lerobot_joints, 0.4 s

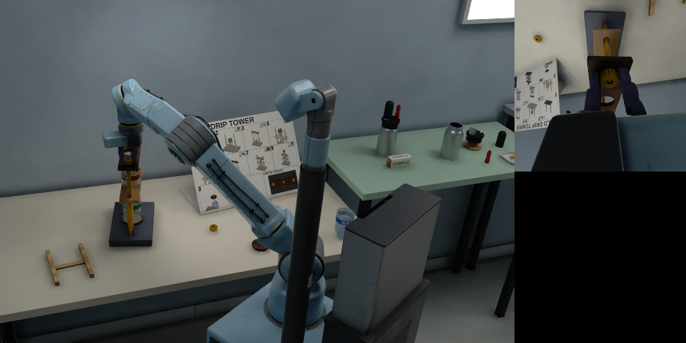R joints -37 43 -58 72 4 99 162, 630 67 293, 0 -1 -100, 50 87 -1, 24. Torso joints 418. Base. Camera -627 1089 1159, 54 -69 -49, -76 -64 6
{"j1.pos": -36.6, "j2.pos": 42.7, "j3.pos": -57.9, "j4.pos": 72.4, "j5.pos": 4.2, "j6.pos": 99.4, "j7.pos": 161.5, "grip.pos": 34, "t1.pos": 417.6, "forward.pos": 0.0, "left.pos": 0.0, "turn_left.pos": 0.0}

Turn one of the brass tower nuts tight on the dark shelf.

{"j1.pos": -36.8, "j2.pos": 42.7, "j3.pos": -58.2, "j4.pos": 72.4, "j5.pos": 4.0, "j6.pos": 99.2, "j7.pos": 161.6, "grip.pos": 48, "t1.pos": 417.8, "forward.pos": -0.1, "left.pos": -0.1, "turn_left.pos": 0.0}
